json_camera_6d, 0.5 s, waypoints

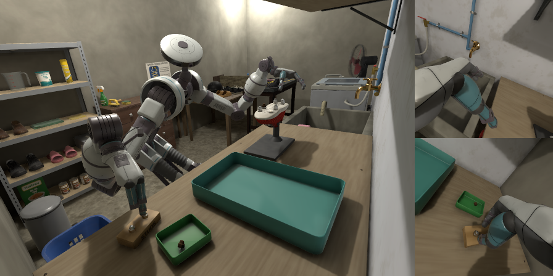R -199 198 619, 13 94 31, 52 20 -83, 12, tips 21 36 153, 23 81 155, 9 54 93. L 533 -323 1339, 6 90 -43, -99 10 6, 119, tips 21 13 152, 30 -130 154, 6 -130 154. Camera 467, -8 -92 -37
{"right": {"position": [-0.199, 0.198, 0.619], "rotation": [0.843, -0.265, 0.469, 0.523, 0.199, -0.829], "gripper": 0.012, "thumb": [0.021, 0.036, 0.153], "index": [0.023, 0.081, 0.155], "middle": [0.009, 0.054, 0.093]}, "left": {"position": [0.533, -0.323, 1.339], "rotation": [-0.100, -0.420, -0.902, -0.993, 0.099, 0.063], "gripper": 0.119, "thumb": [0.021, 0.013, 0.152], "index": [0.030, -0.130, 0.154], "middle": [0.006, -0.130, 0.154]}}

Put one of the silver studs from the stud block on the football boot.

{"right": {"position": [-0.190, 0.209, 0.629], "rotation": [0.842, -0.267, 0.469, 0.524, 0.197, -0.829], "gripper": 0.012, "thumb": [0.021, 0.036, 0.153], "index": [0.023, 0.081, 0.155], "middle": [0.009, 0.054, 0.093]}, "left": {"position": [0.533, -0.323, 1.339], "rotation": [-0.100, -0.421, -0.902, -0.993, 0.100, 0.064], "gripper": 0.119, "thumb": [0.021, 0.013, 0.152], "index": [0.030, -0.130, 0.154], "middle": [0.006, -0.130, 0.154]}}
